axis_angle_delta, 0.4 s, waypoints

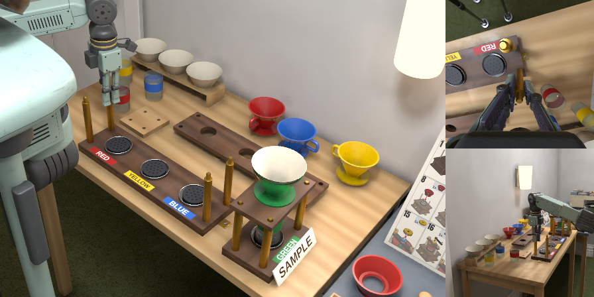R 541 181 133, -1 0 -100, 24 97 0, 16. Base. Camera -180 -765 906, 62 48 -62, 65 -76 6

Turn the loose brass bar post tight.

position: 0.1 0.0 0.1; rotation: 0.00 0.00 -1.00 53.7; gripper: 0.0
base: 0.0 0.0 0.0
